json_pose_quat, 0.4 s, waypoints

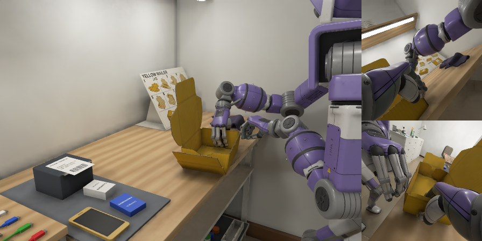R 460 -87 808, -21 0 -98, -1 100 0, 11, tips 15 38 123, 21 58 126, 4 70 124, -12 76 122. L 377 -104 844, 56 -26 -79, -71 33 -62, 0, tips 14 -43 121, 22 -51 126, 3 -50 125, -12 -49 121. Base. Camera 84 930 1214, 48 -83 -28, -86 -50 0
{"right": {"position": [0.460, -0.087, 0.808], "rotation": [0.104, 0.005, -0.995, 0.001], "gripper": 0.011, "thumb": [0.015, 0.038, 0.123], "index": [0.021, 0.058, 0.126], "middle": [0.004, 0.070, 0.124], "ring": [-0.012, 0.076, 0.122]}, "left": {"position": [0.377, -0.104, 0.844], "rotation": [0.176, -0.507, 0.797, -0.275], "gripper": 0.000, "thumb": [0.014, -0.043, 0.121], "index": [0.022, -0.051, 0.126], "middle": [0.003, -0.050, 0.125], "ring": [-0.012, -0.049, 0.121]}, "base": [0.000, 0.000, 0.000]}

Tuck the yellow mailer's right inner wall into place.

{"right": {"position": [0.459, -0.087, 0.808], "rotation": [0.105, 0.006, -0.994, 0.001], "gripper": 0.000, "thumb": [0.019, 0.051, 0.118], "index": [0.021, 0.049, 0.123], "middle": [0.004, 0.067, 0.123], "ring": [-0.012, 0.074, 0.122]}, "left": {"position": [0.392, -0.102, 0.843], "rotation": [0.176, -0.508, 0.797, -0.275], "thumb": [0.014, -0.041, 0.121], "index": [0.022, -0.050, 0.126], "middle": [0.003, -0.049, 0.125], "ring": [-0.013, -0.051, 0.122]}}
